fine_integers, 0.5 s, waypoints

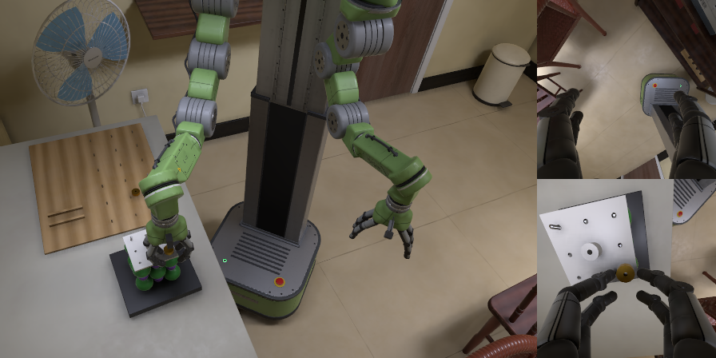R 603 -72 981, -1 0 -100, -63 78 0, 29, tips 18 -22 146, 18 23 147, -18 22 147, -18 -22 147. L 334 412 987, 0 0 -100, 0 -100 0, 126, tips 18 74 147, 18 -74 147, -18 -74 147, -18 74 147. Base. Camera 1144 317 1993, -65 -19 -74, -37 93 8
60271,-7204,98102,10512,-29543,-9,2883,1794,-2231,14649,1842,2251,14690,-1842,2213,14652,-1842,-2214,14654,33385,41168,98669,-31411,14,30,12610,1842,7399,14658,1842,-7408,14653,-1842,-7408,14653,-1842,7407,14654,0,0,0

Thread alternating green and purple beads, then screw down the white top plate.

58512,-6650,98065,24385,-19779,-45,2892,1794,-2304,14646,1842,2261,14685,-1842,2176,14666,-1842,-2178,14668,33381,41170,98670,-31396,15,27,12610,1842,7402,14656,1842,-7410,14652,-1842,-7410,14652,-1842,7410,14652,-3,16,2
